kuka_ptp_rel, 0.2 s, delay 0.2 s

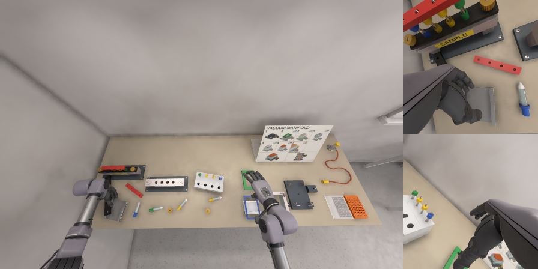R joints -38 9 127 22 -33 -18, 325 -255 208, 33 9 -94, 91 25 34, 96, tips 15 -12 123, 26 105 124, 5 106 125, -16 106 122, -40 102 103. L joints -7 35 75 35 -77 14, 255 525 77, -64 -22 -74, -66 -32 67, 50, tips 14 -14 124, 23 -79 125, 5 -79 126, -11 -40 66, -27 -38 60. Torso joints 723. Base. Head 0 62. Camera 225 0 968, 47 0 -88, 0 -100 0

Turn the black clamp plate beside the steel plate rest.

L: PTP_REL {A1 0.46, A2 -0.22, A3 -0.67, A4 -2.95, A5 0.00, A6 8.30}
L: GRIP(50.5)
